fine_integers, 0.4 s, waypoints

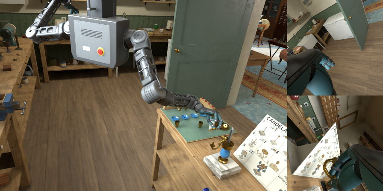R 65 -759 151, -52 -54 -67, 10 -81 58, 6, tips 15 36 124, 24 57 125, 7 57 125, -10 42 56. L 325 501 572, 0 0 -100, -100 0 0, 96, tips 15 12 123, 21 -106 124, 4 -106 125, -13 -107 122. Base. Camera -1062 -793 861, 81 37 -46, 44 -89 6
6511,-75950,15107,24152,-966,-7194,635,1472,3604,12420,2358,5743,12550,710,5735,12548,-1011,4216,5610,32487,50086,57168,-22203,22223,6,9600,1503,1198,12309,2111,-10566,12424,400,-10619,12530,-1256,-10691,12154,0,0,0

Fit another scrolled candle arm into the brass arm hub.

1944,-83423,19896,20159,1950,-11728,0,1763,5958,11416,2139,4605,12126,573,4546,11995,-1009,4219,5602,32483,50113,57195,-22206,22214,15,9600,1501,1195,12310,2112,-10563,12425,400,-10616,12531,-1257,-10692,12153,5,-5,-2
